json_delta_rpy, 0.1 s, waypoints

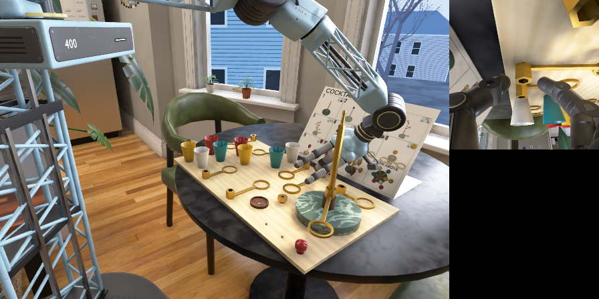R 765 349 52, -42 37 -83, -75 -66 9, 38, tips 0 -32 176, 30 124 157, 0 29 178, -30 124 157. Base. Camera 531 -562 513, -11 91 -41, 99 12 -1

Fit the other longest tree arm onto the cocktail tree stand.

{"arm": {"position": {"x": -1.4, "y": 1.7, "z": -13.7}, "rotation": {"roll": 0.1, "pitch": -0.1, "yaw": -0.1}, "grip": 0.24, "thumb": {"thumb_x": 0.0, "thumb_y": -0.3, "thumb_z": 0.0}, "index": {"index_x": 0.0, "index_y": -0.6, "index_z": 0.2}, "ring": {"ring_x": 0.0, "ring_y": -0.4, "ring_z": 0.8}}, "base": {"forward": -0.1, "left": 0.0, "turn_left": 0.0}}
